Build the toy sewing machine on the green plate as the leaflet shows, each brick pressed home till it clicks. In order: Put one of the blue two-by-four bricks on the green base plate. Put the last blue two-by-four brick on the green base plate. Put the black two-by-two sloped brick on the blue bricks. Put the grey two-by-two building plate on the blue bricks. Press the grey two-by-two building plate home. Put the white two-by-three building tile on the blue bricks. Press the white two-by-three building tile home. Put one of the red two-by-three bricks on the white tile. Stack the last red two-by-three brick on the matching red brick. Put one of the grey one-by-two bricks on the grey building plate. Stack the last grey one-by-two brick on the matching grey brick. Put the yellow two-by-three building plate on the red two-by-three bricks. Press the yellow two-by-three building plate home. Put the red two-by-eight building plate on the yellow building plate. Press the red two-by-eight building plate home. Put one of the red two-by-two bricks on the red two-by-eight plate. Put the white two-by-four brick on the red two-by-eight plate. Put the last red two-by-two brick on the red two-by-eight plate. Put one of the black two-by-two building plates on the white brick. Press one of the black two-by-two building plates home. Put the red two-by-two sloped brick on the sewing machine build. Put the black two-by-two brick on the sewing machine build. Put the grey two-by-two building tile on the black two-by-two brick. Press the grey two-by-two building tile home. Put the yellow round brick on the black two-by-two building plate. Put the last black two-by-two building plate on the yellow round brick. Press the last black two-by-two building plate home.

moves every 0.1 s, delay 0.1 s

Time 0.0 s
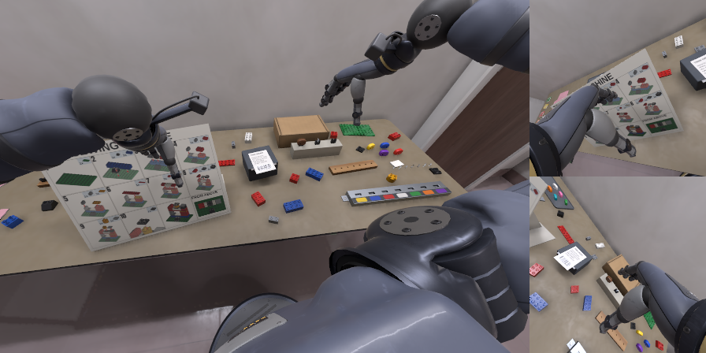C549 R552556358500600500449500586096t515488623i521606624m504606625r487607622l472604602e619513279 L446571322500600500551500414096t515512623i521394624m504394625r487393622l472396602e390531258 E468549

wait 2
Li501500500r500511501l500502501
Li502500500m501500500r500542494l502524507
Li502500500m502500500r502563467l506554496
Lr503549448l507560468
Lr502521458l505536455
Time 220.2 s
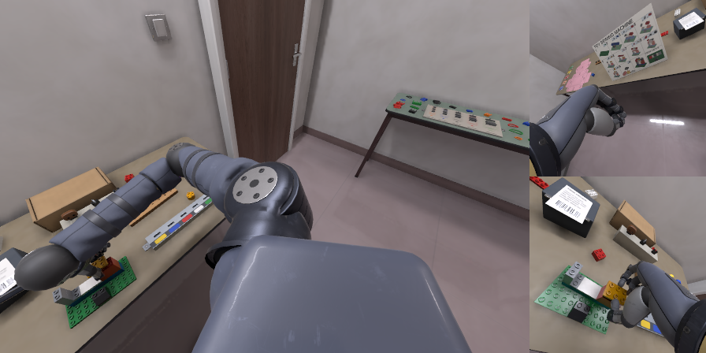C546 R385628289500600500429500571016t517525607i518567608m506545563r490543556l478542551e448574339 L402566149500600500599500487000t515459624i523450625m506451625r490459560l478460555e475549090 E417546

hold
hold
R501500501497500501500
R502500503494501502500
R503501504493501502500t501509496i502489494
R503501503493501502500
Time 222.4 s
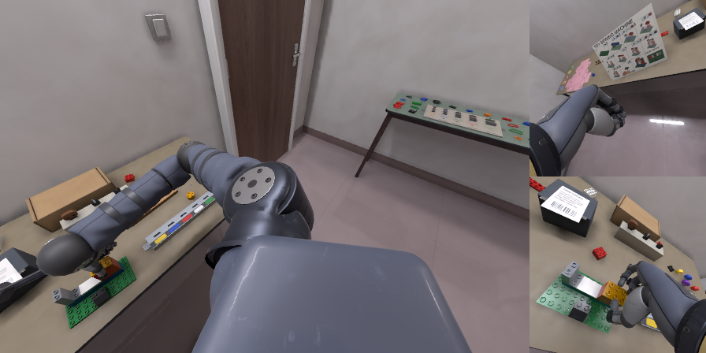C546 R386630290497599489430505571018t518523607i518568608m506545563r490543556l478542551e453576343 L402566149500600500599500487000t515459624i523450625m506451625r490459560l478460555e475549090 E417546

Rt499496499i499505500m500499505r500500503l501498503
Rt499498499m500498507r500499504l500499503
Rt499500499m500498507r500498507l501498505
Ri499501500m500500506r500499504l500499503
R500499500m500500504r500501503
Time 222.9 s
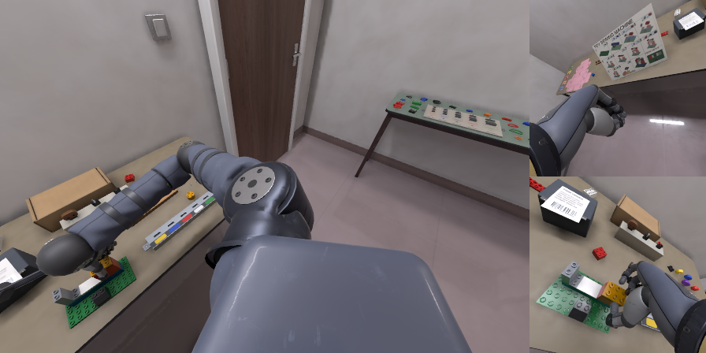C546 R386630290497599490430505571024t517519606i517574608m506543570r490541562l478540555e453576343 L402566149500600500599500487000t515459624i523450625m506451625r490459560l478460555e475549090 E417546

R500493499506500498500m500500503r500500502l500500502
R501488497511500497500
R509492488508500498500r500500502
R516498481r500500502l500500502
R512503487r500499501
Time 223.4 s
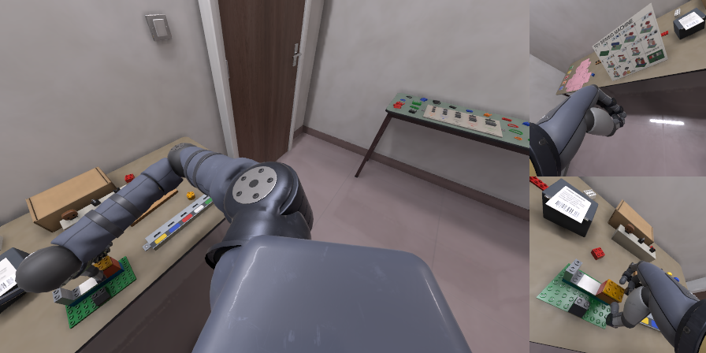C546 R388626289499600500430500572024t517519606i517574608m506543574r490541565l478540558e448575340 L402566149500600500599500487000t515459624i523450625m506451625r490459560l478460555e476549090 E417546

R504506496r500499501l501500501
R500508500e499500499
R500509500
R500510500
R500512500
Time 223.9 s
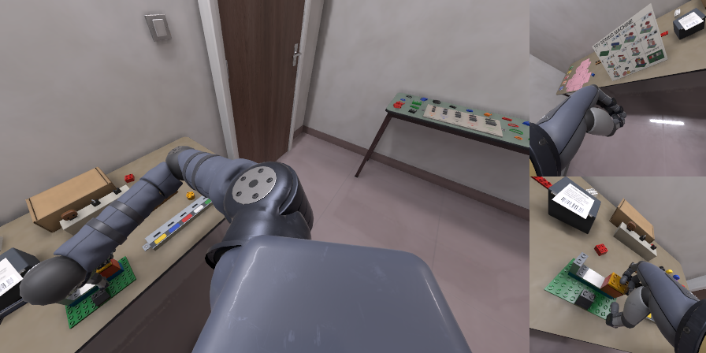C546 R390628285498600500430499572024t517519606i517574606m506543574r490540566l479540559e447576338 L402566149500600500599500487000t515459624i523450625m506451625r490459560l478460555e475549090 E417546

R501514500
R501516500
Ri499501504
R501515499
Ri499501506
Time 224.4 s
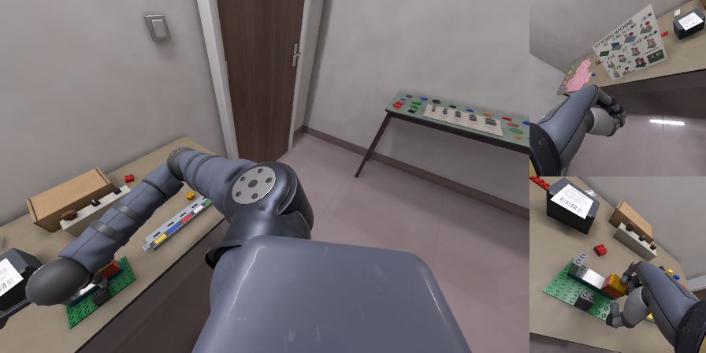C546 R389629286496600501431497572024t517519606i517573604m506543574r490540566l479540559e447577338 L402566149500600500599500487000t515459624i523450625m506451625r490459560l478460555e475549090 E417546

Ri499502506
Ri499503507
hold
Ri499504507
Ri498505507
R501513499
R502504499i498506507
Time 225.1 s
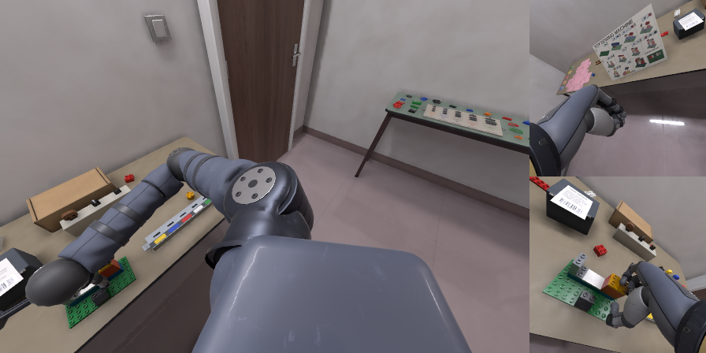C546 R389629286496600501431496572023t517519606i517572607m506543574r490540566l479540559e446577338 L402566149500600500599500487000t515459624i523450625m506451625r490459560l478460555e474549090 E417546

R502493499t499499501i498508506
R502482501499498496500t499499500i499507503
R503474504499496498500i500503499e502484509
R509479508499490499500i501497496
R515488512500485500500i501496495
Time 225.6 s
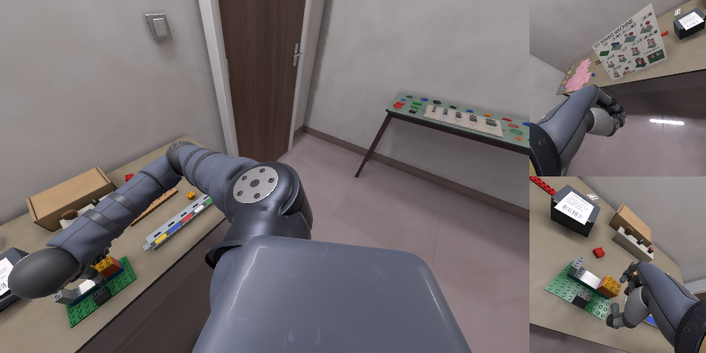C546 R392621286500600500427500568028t516518606i515580612m506543574r490540566l479540559e448573340 L402566149500600500599500487000t515459624i523450625m506451625r490459560l478460555e476549090 E417546

R517495515500482500500
R517497516500482500500i500499499
R517497515500482499500
R517497514499482499500
R517497514499483500500
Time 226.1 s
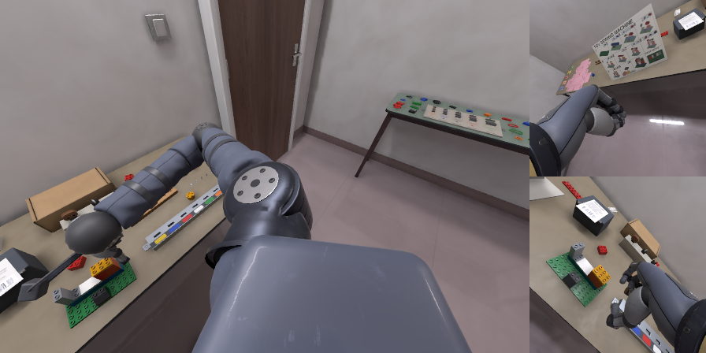C546 R401618294500600500408500540026t516518606i516576608m506543574r490540566l479540559e462567353 L402566149500600500599500487000t515459624i523450625m506451625r490459560l478460555e475549090 E417546

R518497515500483500500
R518497515500485500500
R516497514500488500500
R509498508500493500500
R503500502
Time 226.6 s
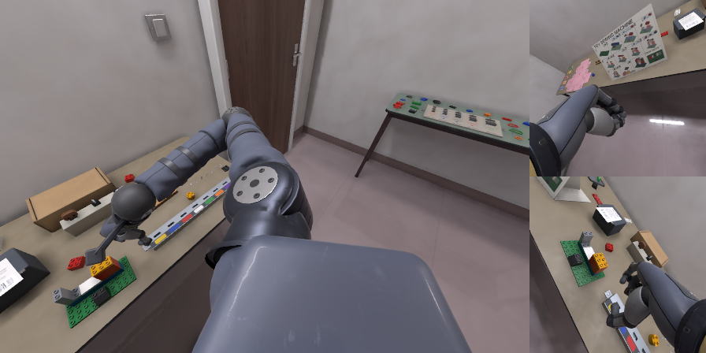C546 R409617301500600501401500515026t516518606i516576608m506543574r490540566l479540559e482561362 L402566149500600500599500487000t515459624i523450625m506451625r490459560l478460555e475549090 E417546

hold
hold
hold
B505500501
B514500504
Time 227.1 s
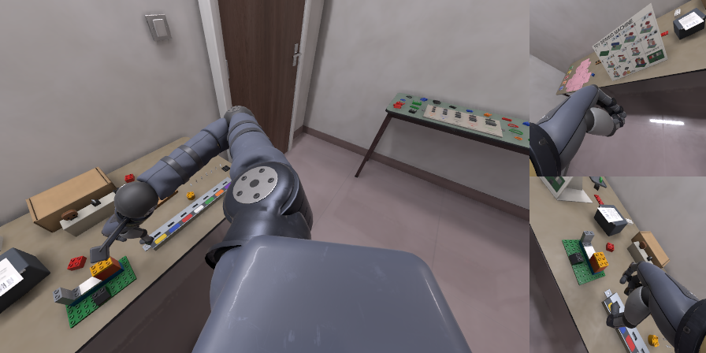C546 R410617301500600500401500513026t516518606i516576608m506543574r490540566l479540559e484560363 L402566149500600500599500487000t515459624i523450625m506451625r490459560l478460555e476549090 E417546

B524500507
B534500509
B542500511
B550501514
B556501516
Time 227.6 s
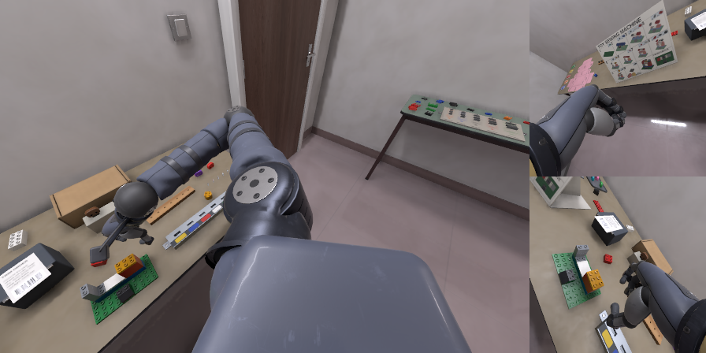C546 R410617301500600500401500513026t516518606i516576608m506543574r490540566l479540559e487560362 L402566149500600500599500487000t515459624i523450625m506451625r490459560l478460555e477549090 E417546

B561501516
B564501517
B567501519
B567501519
B566501519
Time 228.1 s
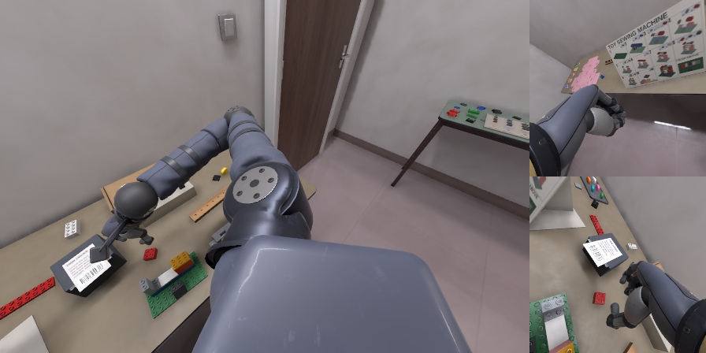C546 R410617301500600500401500514026t516518606i516576608m506543574r490540566l479540559e484560363 L402566149500600500599500487000t515459624i523450625m506451625r490459560l478460555e475549090 E417546

B564501519
B561501517
B555501516
B548501514
B541501511
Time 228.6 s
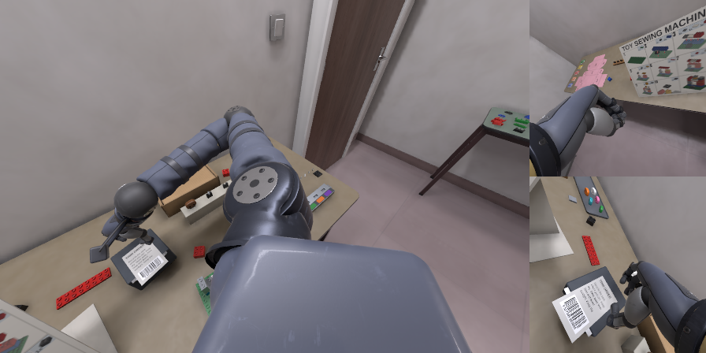C546 R410617301500600500401500514026t516518606i516576608m506543574r490540566l479540559e488560362 L402566149500600500599500487000t515459624i523450625m506451625r490459560l478460555e478549090 E417546

B532500508
B523500505
B513500504
hold
hold
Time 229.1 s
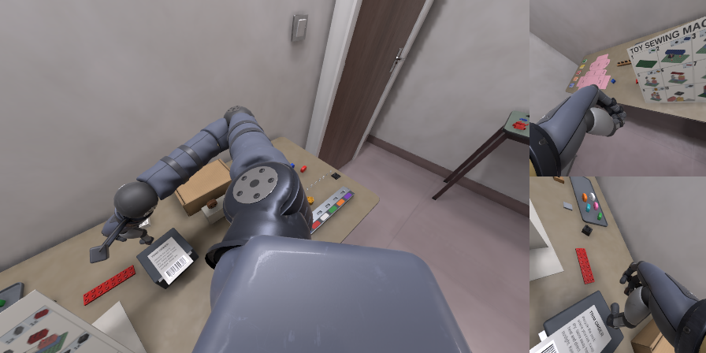C546 R410617301500600500401500514026t516518606i516576608m506543574r490540566l479540559e485560363 L402566149500600500599500487000t515459624i523450625m506451625r490459560l478460555e476549090 E417546

hold
hold
hold
hold
hold
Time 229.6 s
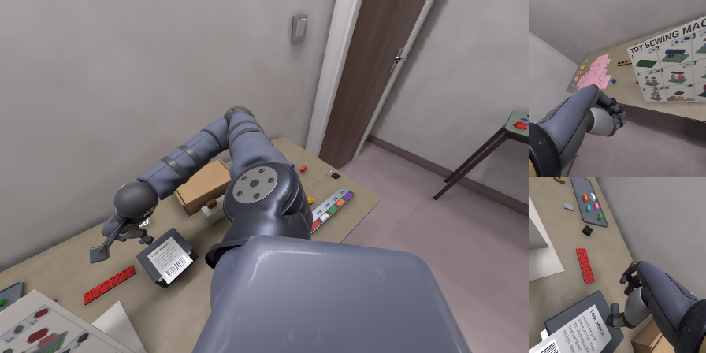C546 R410617301500600500401500514026t516518606i516576608m506543574r490540566l479540559e484560363 L402566149500600500599500487000t515459624i523450625m506451625r490459560l478460555e476549090 E417546

R497501497500492500500
R493502495500484500500
R492502495500481500500
R492502494500481500500
R492502494500481500500
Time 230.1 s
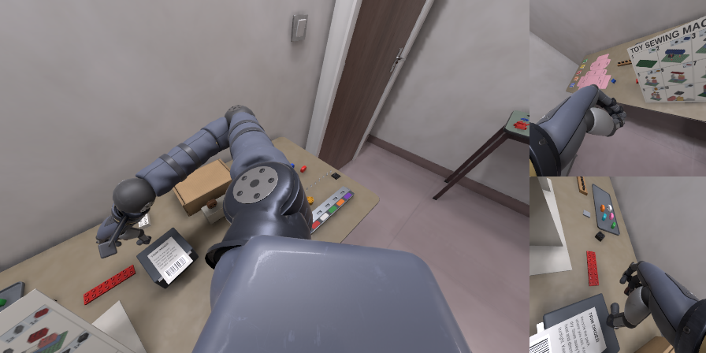C546 R407617299500600501400500491026t516518606i516576608m506543574r490540566l479540559e484560363 L402566149500600500599500487000t515459624i523450625m506451625r490459560l478460555e476549090 E417546

R492502494500481500500
R492502494499481500500
R493503494499481500500
R493503494500481501500
R492502494500481501500
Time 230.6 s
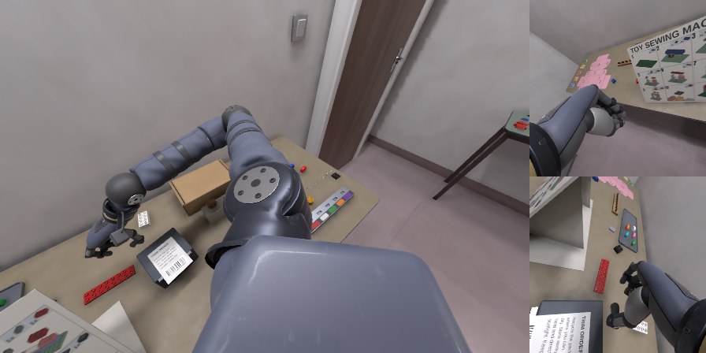C546 R403619296500600500410500456026t516518606i516576608m506543574r490540566l479540559e482560362 L402566149500600500599500487000t515459624i523450625m506451625r490459560l478460555e476549090 E417546

R492502494500482500500
R492502494500482500500
R492502494500481500500
R492502494500481500500e484500494
R492503494500481500500
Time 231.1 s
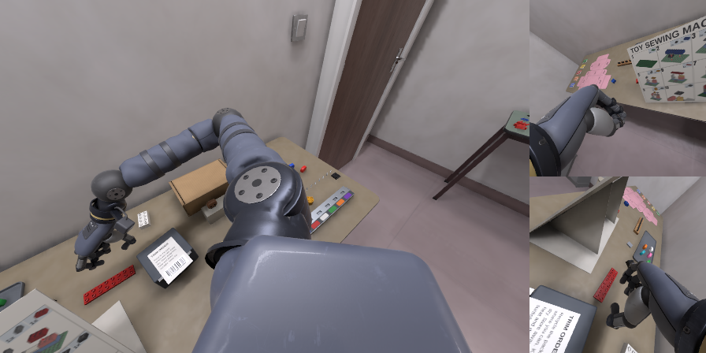C546 R398620293500600500431500428026t516518606i516576608m506543574r490540566l479540559e476561361 L402566149500600500599500487000t515459624i523450625m506451625r490459560l478460555e475549090 E417546

R493503494500481500500
R493503494500481500500
R493503495500481500500
R492503495500481500500
R492504494500481500500
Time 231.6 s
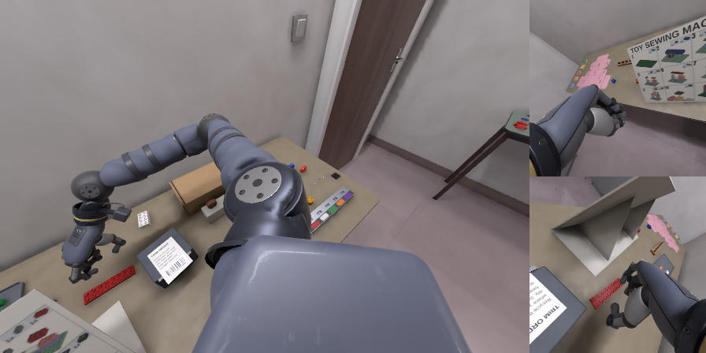C546 R395621290500600500458500409026t516518606i516576608m506543574r490540566l479540559e467563357 L402566149500600500599500487000t515459624i523450625m506451625r490459560l478460555e475549090 E417546

R493504494500481500500
R493504495500481501500
R493505495500481501500
R493506495500481500500e478502484
R493506495500481500500
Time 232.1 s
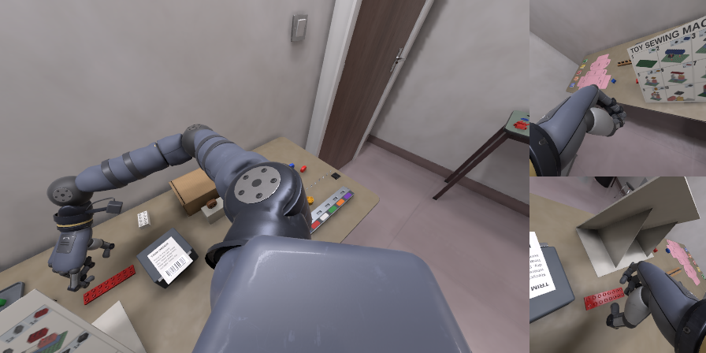C546 R390624287500600500496500400026t516518606i516576608m506543574r490540566l479540559e457567350 L402566149500600500599500487000t515459624i523450625m506451625r490459560l478460555e475549090 E417546

R493506495501481500500
R495507495501481500500
R495507496500482500500
R495508497500482500500
R496509497500481500500
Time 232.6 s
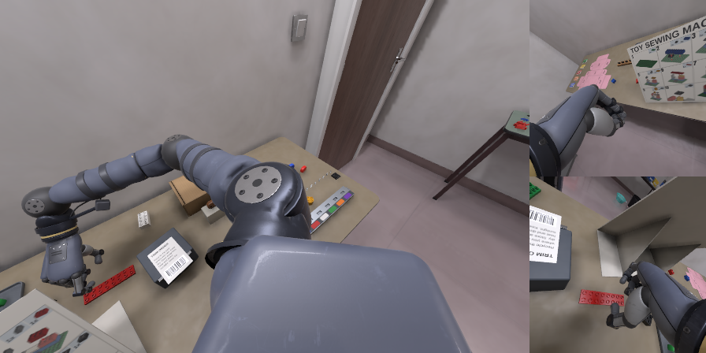C546 R387628284500600500532500405026t516518606i516576608m506543574r490540566l479540559e446569340 L402566149500600500599500487000t515459624i523450625m506451625r490459560l478460555e475549090 E417546

R497509498500481500500
R498510499501482500500
R499511499501485500500
R500511499500490500500
R500507500500495500500
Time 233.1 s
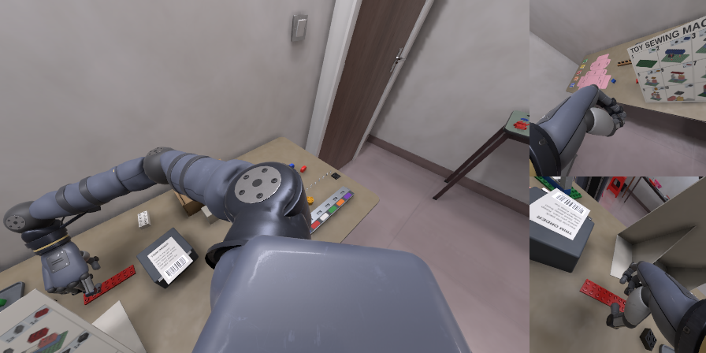C546 R386633283500600500559500419026t516518606i516576608m506543574r490540566l479540559e439571330 L402566149500600500599500487000t515459624i523450625m506451625r490459560l478460555e476549090 E417546

hold
hold
R500500500
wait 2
R499511499e499501497
R499522498
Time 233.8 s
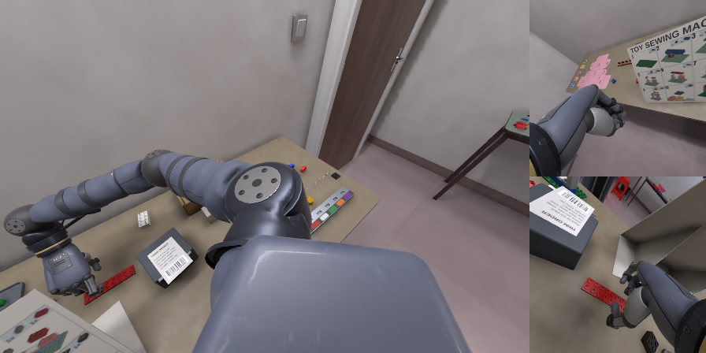C546 R386635283500600500562500422026t516518606i516576608m506543574r490540566l479540559e438572329 L402566149500600500599500487000t515459624i523450625m506451625r490459560l478460555e475549090 E417546

R499523498
R500520499
R500515500
R500510500
R500506500
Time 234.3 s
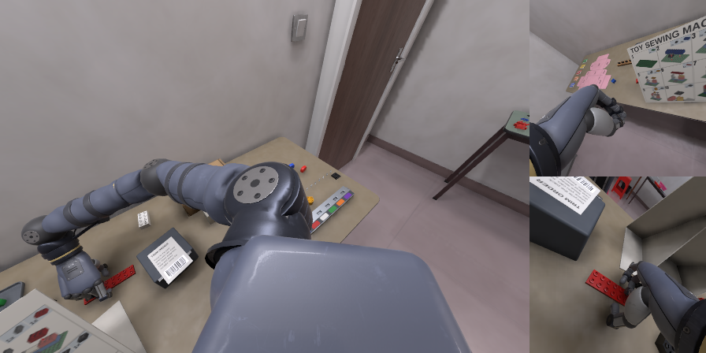C546 R385645283500600500562500422026t516518606i516576608m506543574r490540566l479540559e437576325 L402566149500600500599500487000t515459624i523450625m506451625r490459560l478460555e476549090 E417546

R500504500
hold
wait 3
R500500500t501503500i501496500
Rt501504500i501495500
R500500501
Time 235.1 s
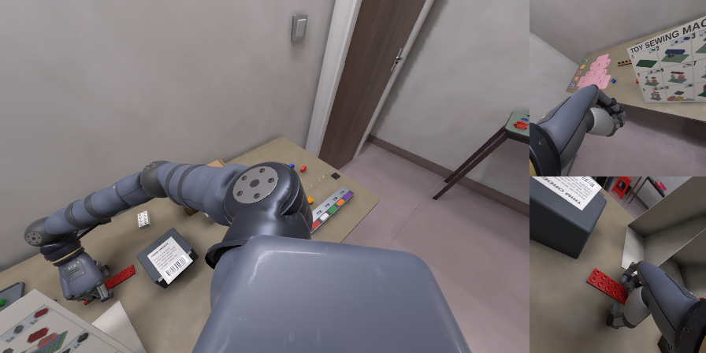C546 R385647283500600500562500422026t516518606i516576607m506543574r490540566l479540559e437577324 L402566149500600500599500487000t515459624i523450625m506451625r490459560l478460555e475549090 E417546

Rt500503500i500495500
Ri500495500
Ri500495500
Rt500503500i500498500
Rt500500499
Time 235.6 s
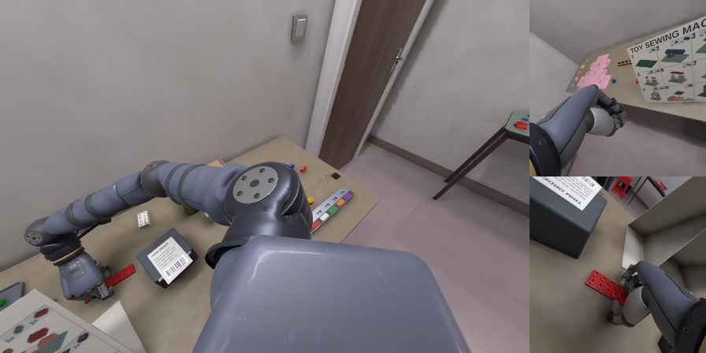C546 R385647283500600500562500422017t517523606i517568607m506543574r490540566l479540559e437577325 L402566149500600500599500487000t515459624i523450625m506451625r490459560l478460555e475549090 E417546

Rt500502499i500497499m500500497r500500497l500500498
hold
Rt501504500i501496499m500500497r500500497l500500497
Rm500500497r500500497
Rm500500497l500500498
Rt500503499m500500497r500500497l500501498
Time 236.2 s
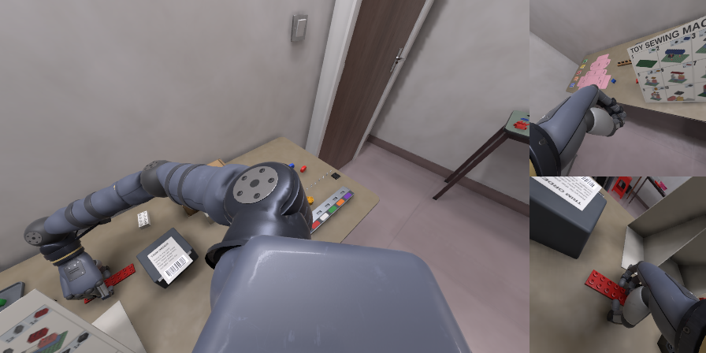C546 R385647283500600500562500422015t517525607i518567608m506543570r490540562l479540556e437577325 L402566149500600500599500487000t515459624i523450625m506451625r490459560l478460555e475549090 E417546

hold
R500499500t500504499i500494498m500500497r500501498l500501498
R500490500t500507497i501491496m500501498l500501498
R500479500t501508497i502490496m500501498r499501498l500501498
R501465500500498500500t501510496i502489495m500501498
R502455500500496500500r500501498l500500499e498477510
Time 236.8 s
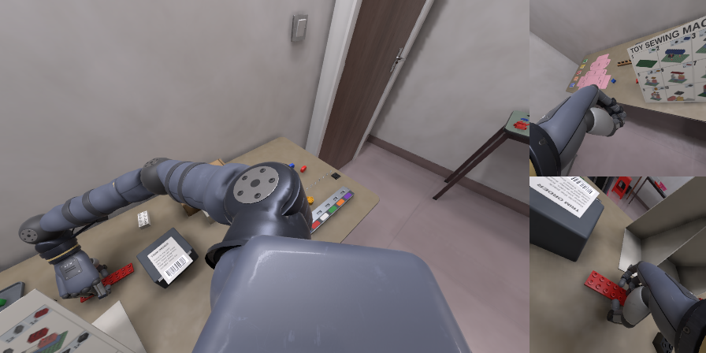C546 R385643283500600500562500422015t517525607i517567608m506544565r490541558l478541552e437575326 L402566149500600500599500487000t515459624i523450625m506451625r490459560l478460555e476549090 E417546

R505450501500495500500t500510496l500500499
R510451502500494500500
R519455504500494500500m500501499r499501499
R529462507500494499500
R539473509500494499500e522487528
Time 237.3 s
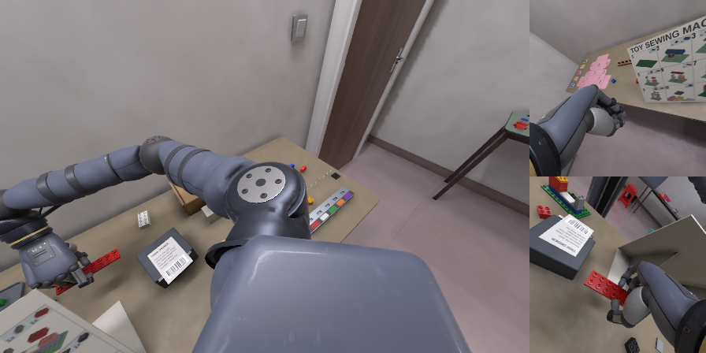C546 R390617284499600500569501428016t517525607i517567608m506545563r490542556l478542551e439564334 L402566149500600500599500487000t515459624i523450625m506451625r490459560l478460555e476549090 E417546

R546484510500494499500e527491530
R550492508499495499500e529496528
R551497506499495499500e530500525
R551500501500494499500e528501521
R551501494500494499500e523500516
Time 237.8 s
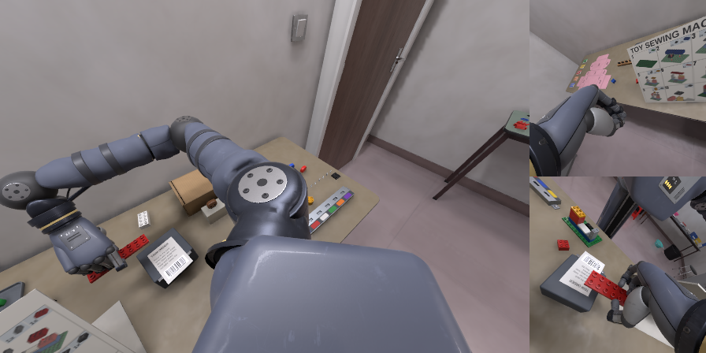C546 R415608288499600500577501436016t517525607i517567608m506546563r489543556l478542551e454560349 L402566149500600500599500487000t515459624i523450625m506451625r490459560l478460555e475549090 E417546

R550500487500494499500e518499512
R548500483500494499500
R546500478500494499500
R544500474499495499500
R542500472499495499500
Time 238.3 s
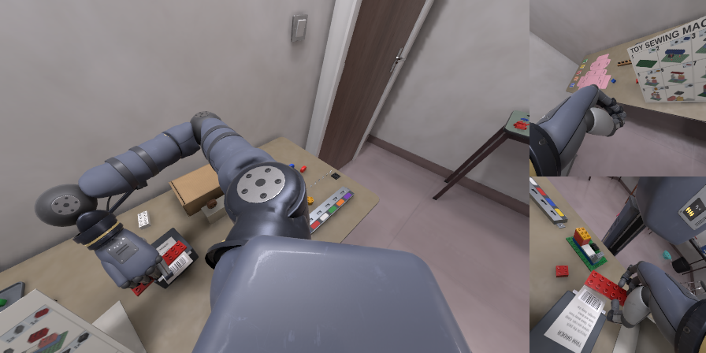C546 R441608280499600501584501445016t517525607i517567608m506546563r489543556l478542551e462560354 L402566149500600500599500487000t515459624i523450625m506451625r490459560l478460555e475549090 E417546

R539500472500495499500e486502491
R533499476500496500500e485503489
R525499481499497500500e488504491
R514500490
hold
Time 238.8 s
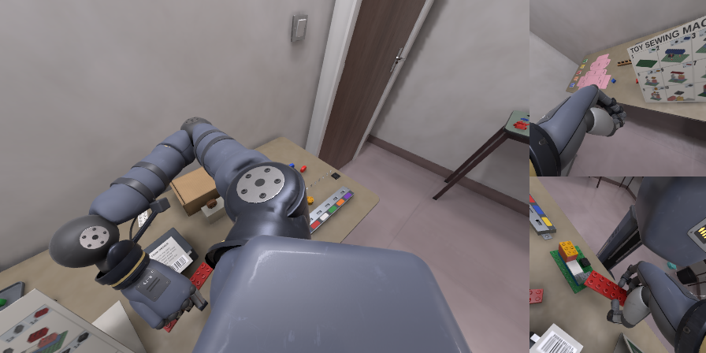C546 R461608267499600501588501453016t517525607i517567608m506546563r489543556l478542551e456562350 L402566149500600500599500487000t515459624i523450625m506451625r490459560l478460555e475549090 E417546

R500500500
hold
B500500499
R500500500 B500500492
B500500479
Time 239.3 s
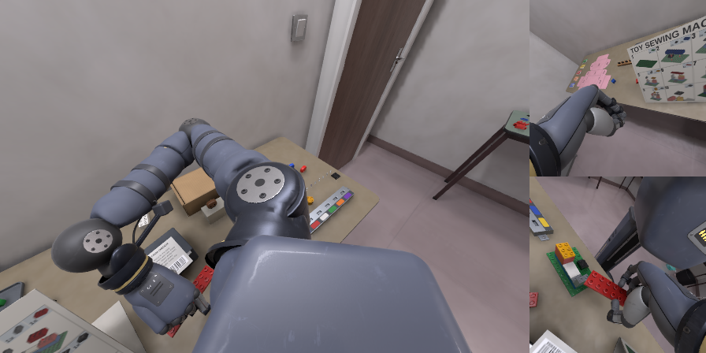C546 R462608266500600500588500453016t517525607i517567608m506546563r489543556l478542551e456563350 L402566149500600500599500487000t515459624i523450625m506451625r490459560l478460555e476549090 E417546

B500500463
L499500502 B500500450
B500500440
R501500501 B500500433
L500499501 B500500429
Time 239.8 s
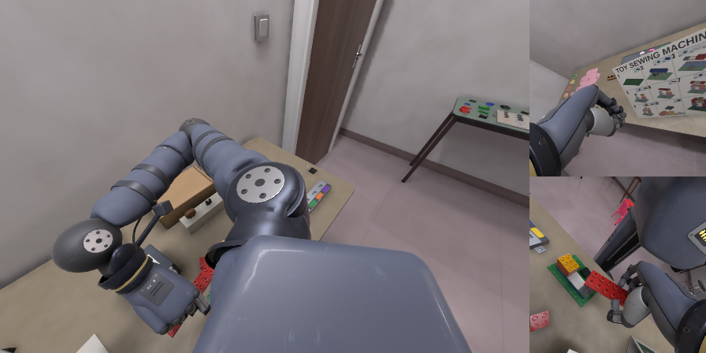C546 R462608266500600500588500453016t517525607i517567608m506546563r489543556l478542551e453563349 L402566149500600500599500487000t515459624i523450625m506451625r490459560l478460555e479549089 E417546

B500500429
B500500432
B500500439
B500500448
L501500499 B500500460
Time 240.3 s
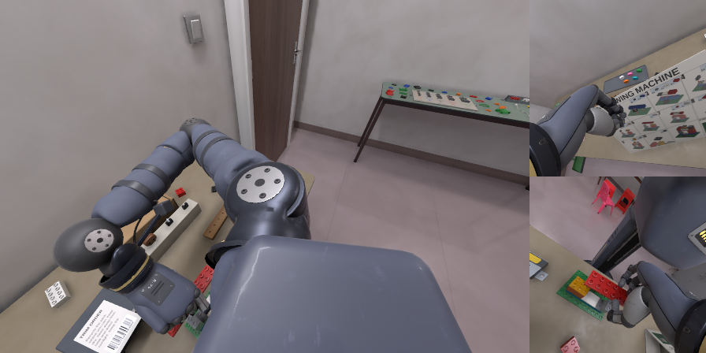C546 R462608266500600500588500453016t517525607i517567608m506546563r489543556l478542551e454562349 L402566150500600500599500487000t515459624i523450625m506451625r490459560l478460555e478549089 E417546

B500500474
L501500499 B500500489
R499500499 L501500498
hold
hold
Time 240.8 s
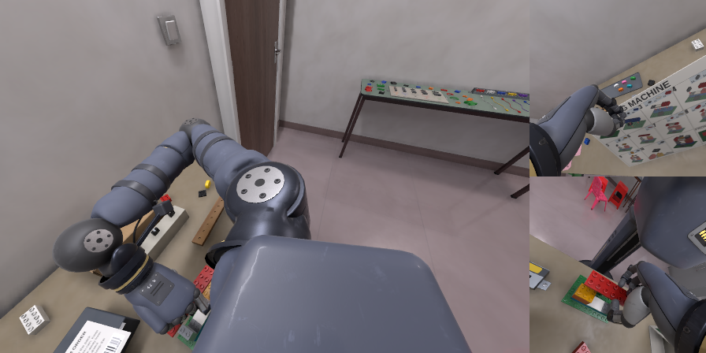C546 R462608266500600500588500453016t517525607i517567608m506546563r489543556l478542551e456563350 L402566149500600500599500487000t515459624i523450625m506451625r490459560l478460555e475549090 E417546

hold
hold
R500512500
R500525500500499500500
R500530500
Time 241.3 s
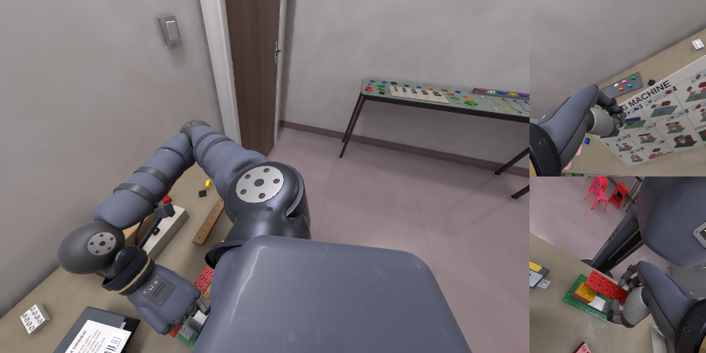C546 R462612266500600500588500453016t517525607i517567608m506546563r489543556l478542551e456564350 L402566149500600500599500487000t515459624i523450625m506451625r490459560l478460555e475549090 E417546

R500528500
R501523500t499510495i502489496
R501516500
R500508500
hold
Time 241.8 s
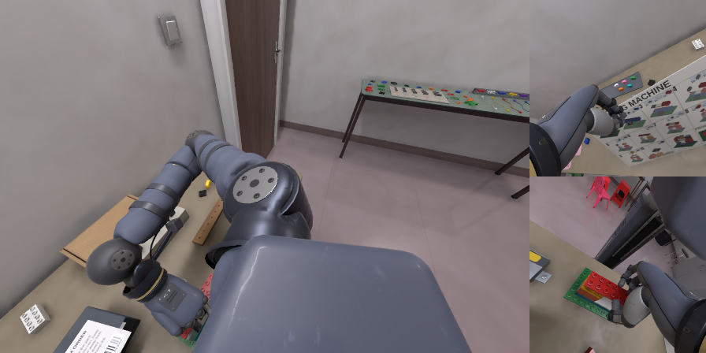C546 R462624266500600500589500453016t516525607i518567609m506546563r489543556l478542551e458571349 L402566149500600500599500487000t515459624i523450625m506451625r490459560l478460555e475549090 E417546

hold
hold
hold
R500500499504502499500
R500501499507504498500
R500504499506503498500
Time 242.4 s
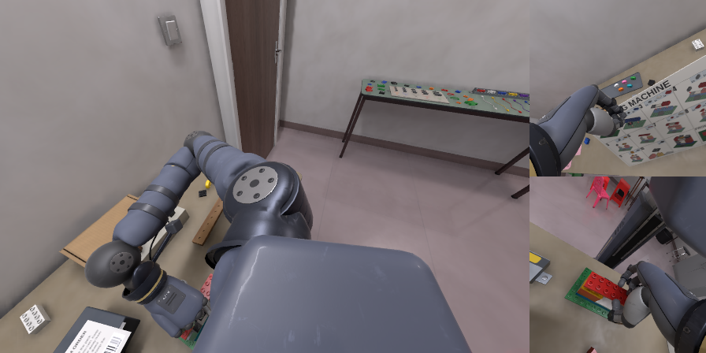C546 R462624266501600504588501452016t516525607i518567609m506546563r489543556l478542551e457571348 L402566149500600500599500487000t515459624i523450625m506451625r490459560l478460555e475549090 E417546

R500507500
R500508500500500500500
R500507500
R500506500
R500504500
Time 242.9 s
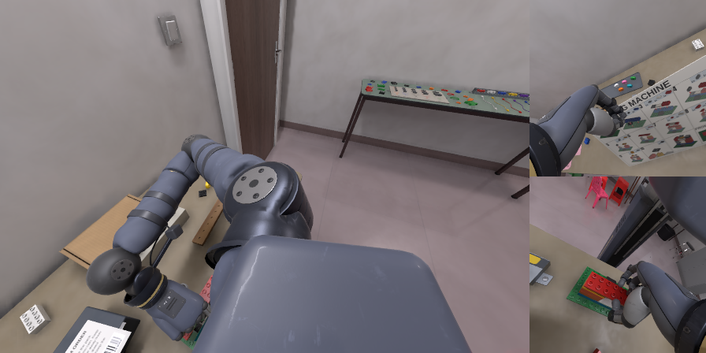C546 R462628266502600507587502450016t516525607i518567609m506546563r489543556l478542551e456573347 L402566149500600500599500487000t515459624i523450625m506451625r490459560l478460555e475549090 E417546

hold
R500502500
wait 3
R500501500
R500500500t501507497i501491496
Rt500502499i500497499
Rt500499500i500501500
Rt500497500i500502500
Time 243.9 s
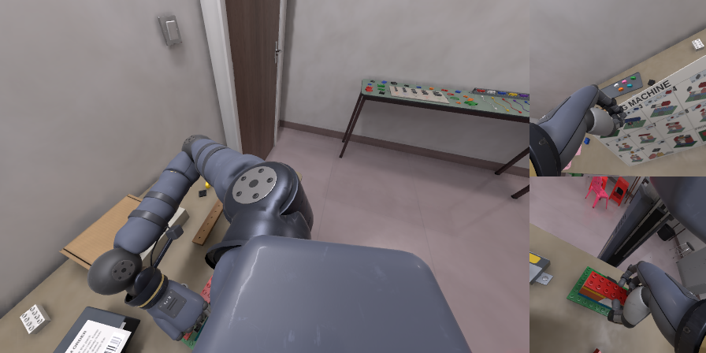C546 R462628266502600507587502450016t516525607i517567609m506546563r489543556l478542551e456573347 L402566149500600500599500487000t515459624i523450625m506451625r490459560l478460555e475549090 E417546

Rt500496500i500504500
R500499500t499495500i499504500
Rt500497500i499505500m500499505r500499502l501498502
Ri499503499m500498507r500498506l500499503
Rm500498507r500500505l501498506
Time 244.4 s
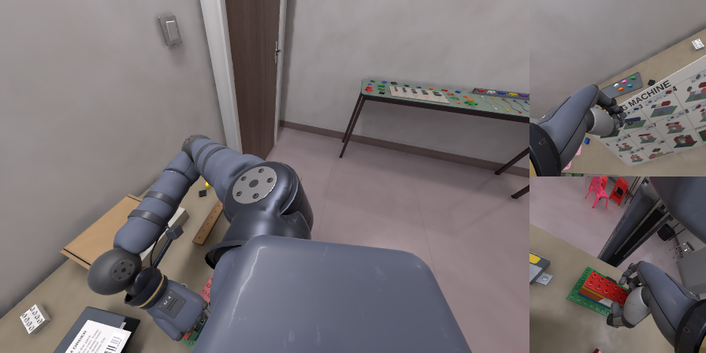C546 R462628266502600507587502450024t516520607i517573609m506545564r490542557l478541552e456573347 L402566149500600500599500487000t515459624i523450625m506451625r490459560l478460555e475549090 E417546

Rm500500506r500500503
Rm500500504r500500502l500500503
R501496501496500501500m500500503r500500502l500500502
R500492503493500502500r500500502
R498493511495500502500r500500502e516489515
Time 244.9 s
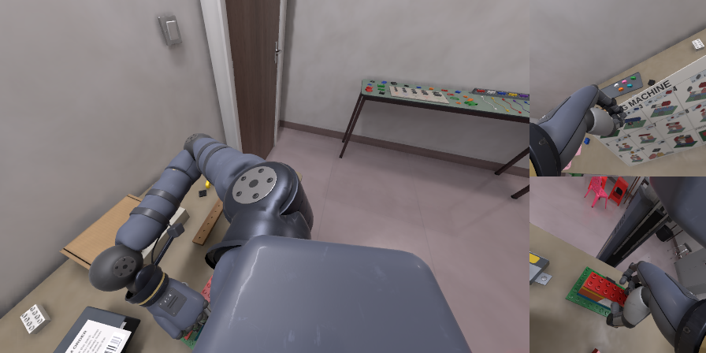C546 R462627266502600505587501450024t516520607i516574608m506543573r490541563l478539558e457572348 L402566149500600500599500487000t515459624i523450625m506451625r490459560l478460555e476549090 E417546

R496497520498500501500l501500501
R494500524
R494501523r500499501
R497504514
R499507504r500499501
